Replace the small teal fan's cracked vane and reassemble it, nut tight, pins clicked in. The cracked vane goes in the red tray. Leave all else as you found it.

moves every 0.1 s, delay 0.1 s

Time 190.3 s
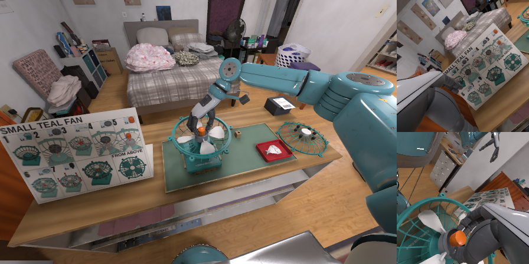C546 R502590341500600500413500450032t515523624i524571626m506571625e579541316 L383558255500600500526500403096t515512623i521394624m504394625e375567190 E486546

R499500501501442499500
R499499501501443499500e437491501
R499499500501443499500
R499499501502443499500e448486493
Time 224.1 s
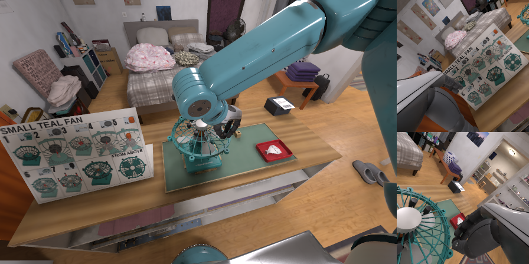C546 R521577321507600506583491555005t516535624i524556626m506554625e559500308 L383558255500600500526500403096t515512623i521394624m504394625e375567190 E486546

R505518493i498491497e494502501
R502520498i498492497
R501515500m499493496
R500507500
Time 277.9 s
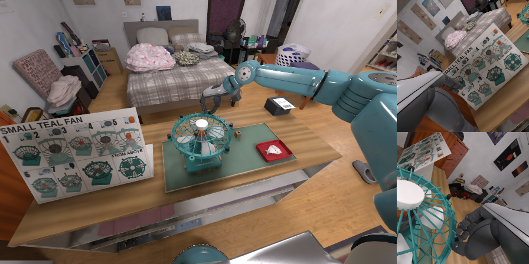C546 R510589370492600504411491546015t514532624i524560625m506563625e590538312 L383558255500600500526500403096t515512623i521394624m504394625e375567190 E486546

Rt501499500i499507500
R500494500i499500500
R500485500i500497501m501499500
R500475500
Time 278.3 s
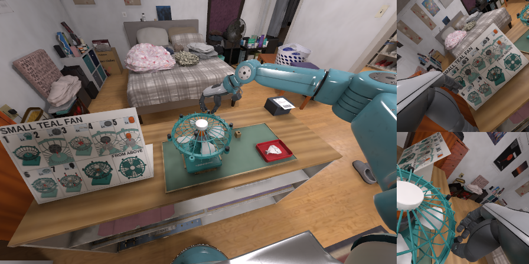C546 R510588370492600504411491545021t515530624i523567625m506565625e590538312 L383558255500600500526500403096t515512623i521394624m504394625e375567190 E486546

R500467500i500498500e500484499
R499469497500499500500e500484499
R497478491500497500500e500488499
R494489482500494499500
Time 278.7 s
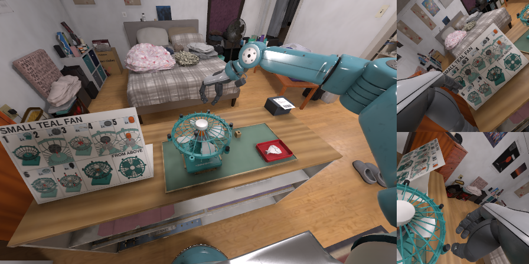C546 R510576369492600504411491545019t515530624i523564625m507564625e590532312 L383558255500600500526500403096t515512623i521394624m504394625e375567190 E486546

R491495470501491499500
R487500458502488499500
R484500450502486499500
R482500446501484499500
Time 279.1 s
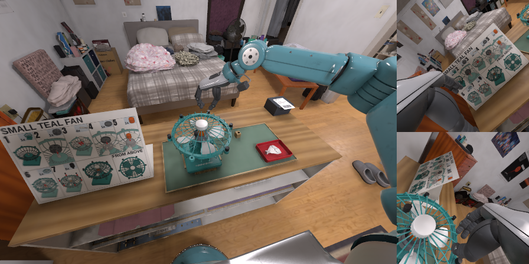C546 R505574355493600505405491531019t515530624i523564625m507564625e593531310 L383559255500600500526500403096t515512623i521394624m504394625e375567190 E486546

R482500445501484499500e503496498
R485501451501486499500e500493499
R489501463500489499500
R492504476500492499500
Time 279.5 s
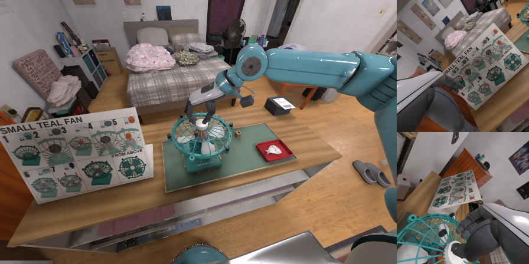C546 R499574333493600506401492510019t515530624i523564625m507564625e595529309 L383558255500600500526500403096t515512623i521394624m504394625e375567190 E486546

R495510487
R498515495
R500516499
R501512500
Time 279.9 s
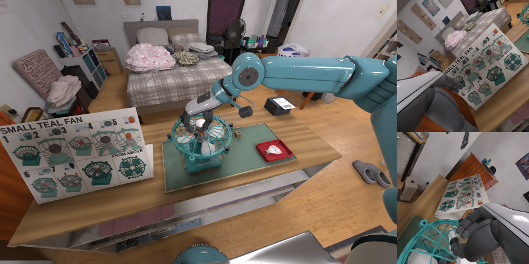C546 R497578329494600506400493505019t515530624i523564625m507564625e594530310 L383558255500600500526500403096t515512623i521394624m504394625e375567190 E486546

R500505500
hold
R500500500500499500500
R500500500
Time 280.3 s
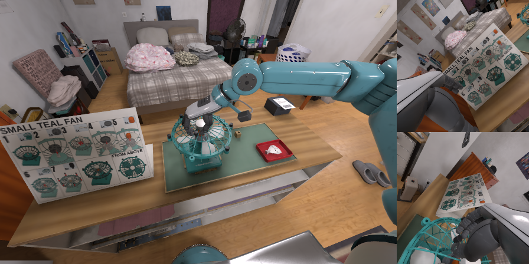C546 R497581328494600506400493505019t515530624i523564625m507564625e594532310 L383558255500600500526500403096t515512623i521394624m504394625e375567190 E486546

hold
Rt500501500i500498500m500497500
Rt500503500i500496500m500495500
R499499501i500495500m500495500
Rt500503500i500495500m500495500
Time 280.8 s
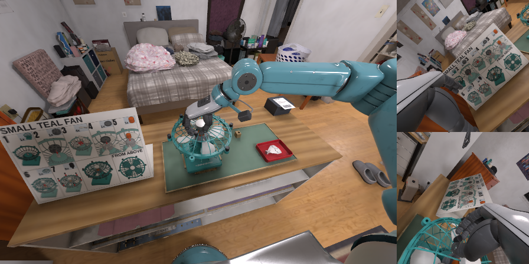C546 R497581329493600506400493505015t515532624i523562625m507561625e594532310 L383558255500600500526500403096t515512623i521394624m504394625e375567190 E486546

Rt500503500i500495500m500495500
Rt500503500i500495500m500494500
Rt500499500i500495500m500494500
Rt500502499i500499499m499498499
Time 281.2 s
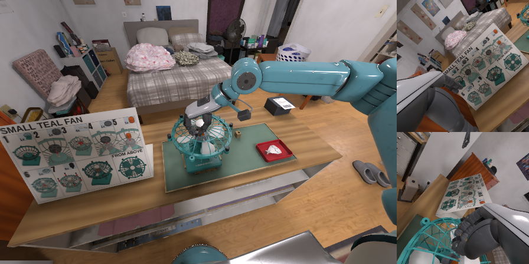C546 R497580329493600506400493505008t516533624i524557626m507556626e594532310 L383558255500600500526500403096t515512623i521394624m504394625e375567190 E486546

Rt500509497i499497498m499497497
R501501500t501516495i499495497m499495496
R501500500t501516495
R500494500i499493498
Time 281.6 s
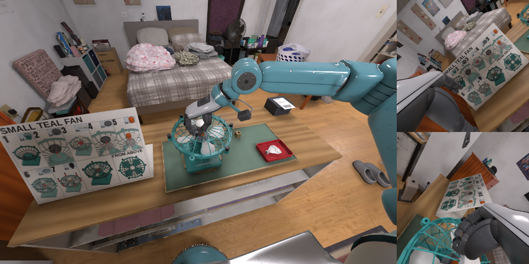C546 R497580329494600506400493505005t516535623i524556625m506554625e594532310 L383558255500600500526500403096t515512623i521394624m504394625e375567190 E486546

R499489499t501513496m500494498
R499489496
R498493491499500501500i498492497m500494497
R496496480498500501500
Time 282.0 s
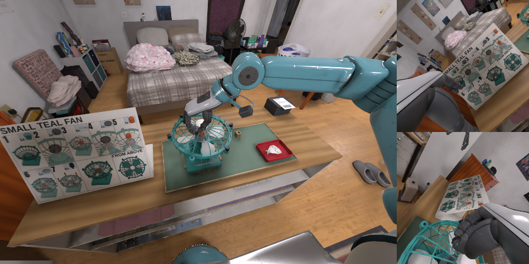C546 R497577327493600506400493505004t516536624i524556625m507554625e594531310 L383558255500600500526500403096t515512623i521394624m504394625e375567190 E486546

R494499469497500501500
R494500466497500501500e502493498
R495503469497500501500e501495499
R497509479
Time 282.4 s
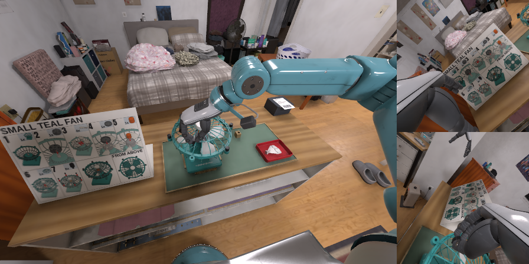C546 R495577316492600502400492505004t516536624i524556625m507554625e594530309 L383559255500600500526500403096t515512623i521394624m504394625e375568190 E486546

R498517488
R499519495499500501500
R500518498
R500511500
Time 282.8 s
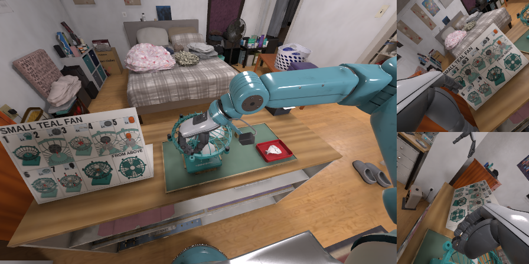C546 R494583310491600500401491505004t516536624i524556625m507554625e594531310 L383558255500600500526500403096t515512623i521394624m504394625e375567190 E486546

hold
R500501500
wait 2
R500501500
R500502500
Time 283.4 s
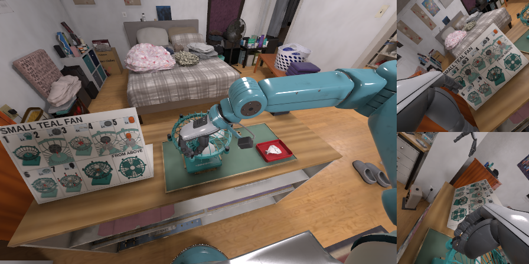C546 R494585310491600500401491505004t516536624i524556625m507554625e594533310 L383558255500600500526500403096t515512623i521394624m504394625e375567190 E486546

R500503500
R500504500
R500504500
R500504500
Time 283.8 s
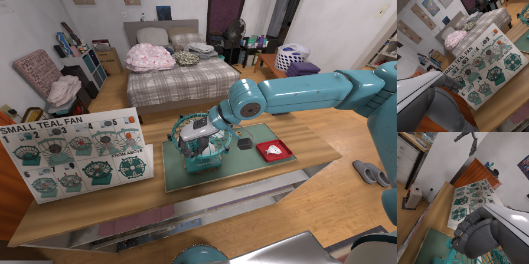C546 R494586310491600500401491505004t516536624i524556625m507554625e594533310 L383558255500600500526500403096t515512623i521394624m504394625e375567190 E486546

hold
hold
hold
R500503500
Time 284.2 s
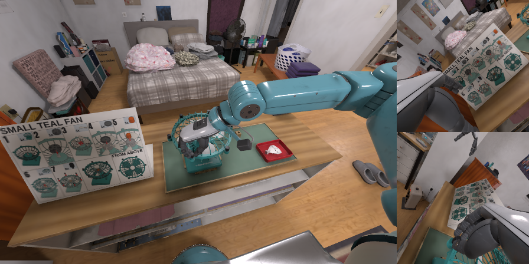C546 R494587311490600500401490505005t516536624i524556625m507555625e594534310 L383558255500600500526500403096t515512623i521394624m504394625e375567190 E486546

R500504500
R501505499
R501506499
R501507499
